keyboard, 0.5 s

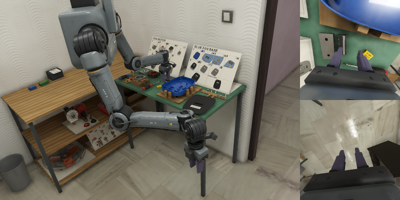R 111 811 772, 0 100 0, 58 0 -82, 32. L 31 881 1805, 0 100 0, -70 0 -71, 46. Base. Camera 933, -6 51 86, 99 11 0

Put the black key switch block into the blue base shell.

L> d20 f1 w11 q7 x8
